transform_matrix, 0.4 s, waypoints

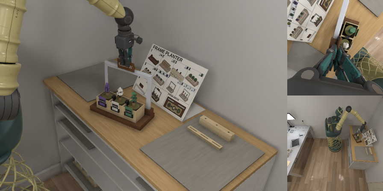R 687 -165 293, 7 2 -100, -95 -31 -8, 4. Base. Camera -118 -1201 915, 57 63 -53, 76 -65 4
matrix: 0.308 -0.949 0.073 0.687 -0.951 -0.307 0.023 -0.165 0.001 -0.076 -0.997 0.293; gripper: 0.004
base: 0.000 0.000 0.000

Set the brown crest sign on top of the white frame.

matrix: 0.307 -0.952 0.011 0.689 -0.952 -0.307 0.003 -0.164 0.000 -0.011 -1.000 0.288; gripper: 0.000
